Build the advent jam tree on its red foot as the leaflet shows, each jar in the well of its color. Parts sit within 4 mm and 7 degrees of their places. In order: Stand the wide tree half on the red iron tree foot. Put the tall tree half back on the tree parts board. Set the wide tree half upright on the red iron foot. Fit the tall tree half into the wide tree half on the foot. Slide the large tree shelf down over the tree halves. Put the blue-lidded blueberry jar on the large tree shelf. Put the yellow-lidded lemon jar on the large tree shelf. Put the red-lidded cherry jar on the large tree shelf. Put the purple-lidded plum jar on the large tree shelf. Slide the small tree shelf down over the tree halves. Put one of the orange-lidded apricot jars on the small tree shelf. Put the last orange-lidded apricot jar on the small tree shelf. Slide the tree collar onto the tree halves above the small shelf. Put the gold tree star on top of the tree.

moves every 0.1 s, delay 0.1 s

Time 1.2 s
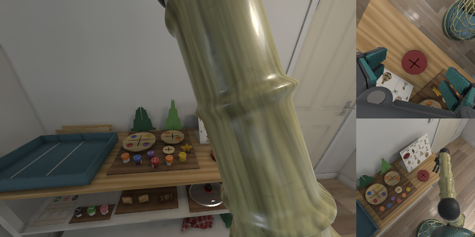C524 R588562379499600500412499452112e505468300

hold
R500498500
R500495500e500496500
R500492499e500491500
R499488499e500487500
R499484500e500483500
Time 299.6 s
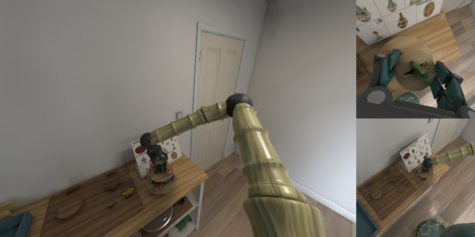C524 R471643404517592536598487486072e569540377

R500500500509500507500
R500500500508500506500
R499500500506500504500
R499500500504500503500
hold
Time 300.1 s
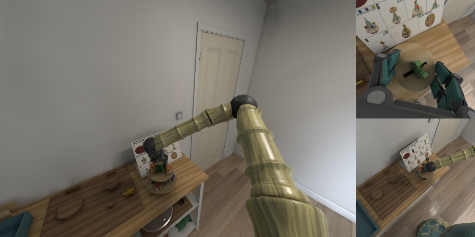C524 R471644404508587549599500485072e575541376

R500500500501500500500
hold
hold
R499503500
R499507500
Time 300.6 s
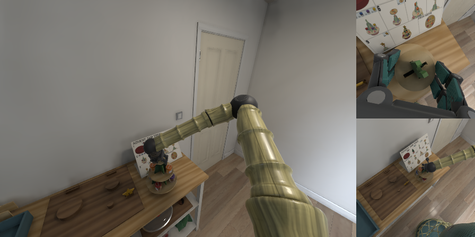C524 R471644404507586550599501485072e575541376

R499509500
R499509500e500509503
R500507499e501507502
R500505500
hold
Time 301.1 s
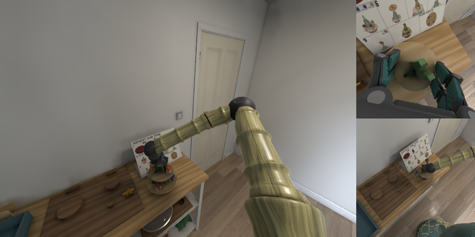C524 R471648404507587550599501485072e574544377

hold
R500500499
hold
hold
hold
R499500500500500500515
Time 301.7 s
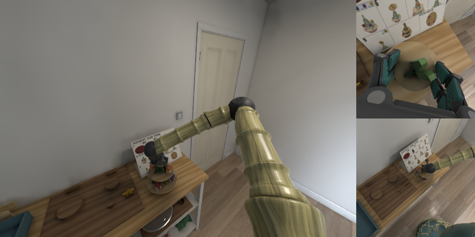C524 R471649404507586550599501485072e574544377

hold
hold
hold
hold
hold
R500498499
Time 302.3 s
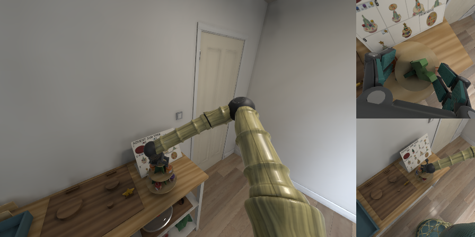C524 R471649404507587550599501485087e573544377

R500494498
R499488495
R498482493
R498474492e506488495
R498466490e509485493
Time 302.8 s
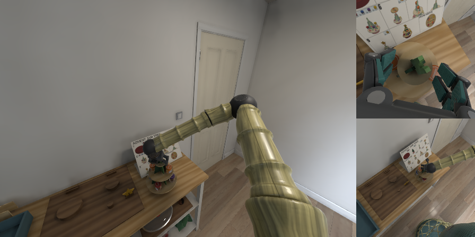C524 R470643402507586550599501485087e574541376

R498459490e509481491
R498458489500500500500e508480490
R498464491e506482491
R499475494e504488494
R499487497
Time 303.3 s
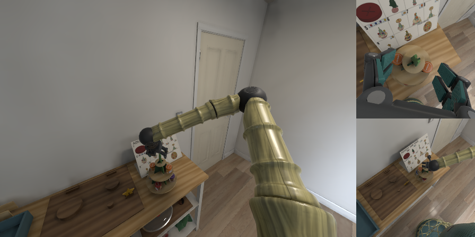C524 R470623397506586550599501485087e578532372

R500495499
hold
hold
hold
R495503498500501500500
R490507497500503500500
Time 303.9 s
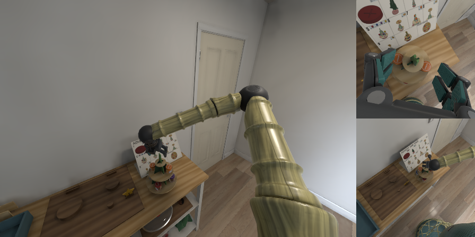C524 R470621397507586550599501485087e579530371

R483513495501505500500
R475519492501508500460e459504509
R465526488501512499460e443508512
R458532485502516499460e429511511
R455535484502520499500e423515508
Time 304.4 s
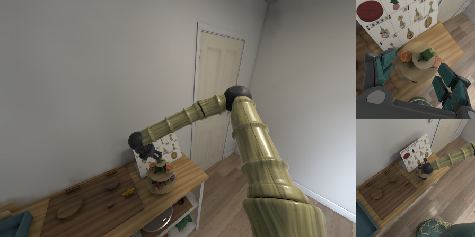C524 R461628394512586549597501475087e560532375

R453537483502522499500e420522505
R452537483502522499500e422528501
R453536483502522499460e427531497
R455535484502520499465e432532493
R456533484502518499500e439533491
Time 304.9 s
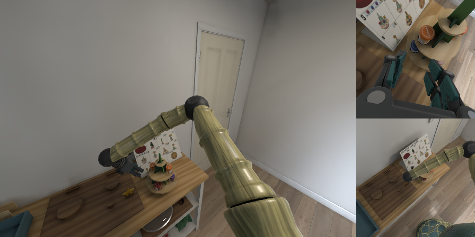C524 R434649384535584542577500436044e519544376

R461530485502515499500e449533490
R466526488501511500500e458527489
R473522490501506500500e468522490
R478517492e476518492
R483513494500500501500
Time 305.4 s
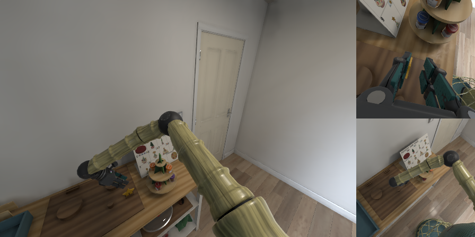C524 R414665377547582533558499419030e492560371

R487509496
R493506498
R496504499
hold
R499500499500500500500
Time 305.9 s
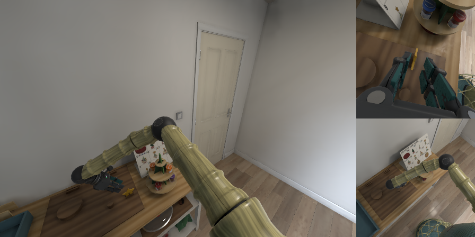C524 R408670375546582533558500419030e486565369

hold
hold
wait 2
R501500500
R501500501
hold
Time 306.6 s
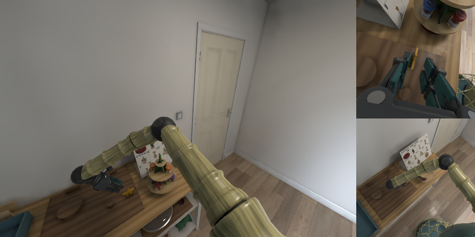C524 R408670375546582533558500419030e486565368

hold
hold
R501503500
R502508501
R504516502
R505521502e502515503
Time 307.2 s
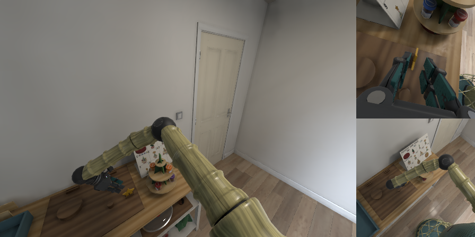C524 R408671376546582533558500419030e486566369

R506523503
R506522504
R504518503
R503515502
R503512502e502510502
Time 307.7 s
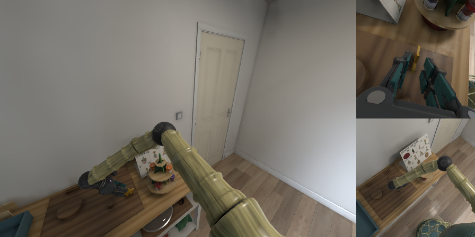C524 R411683377547582533558500418030e486572369

R503511502
R503508501
R501505500
hold
hold
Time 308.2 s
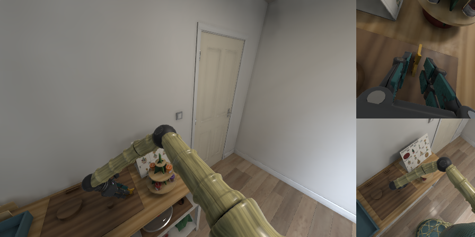C524 R412688378547582533558500418030e486576370

R500500500500500500470
hold
hold
hold
hold
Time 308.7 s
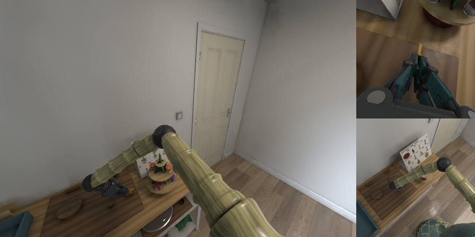C524 R412688378547582533558500418005e486576370

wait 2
R500498500
R500495500
R500491500
R500487500
R500483499e504489501
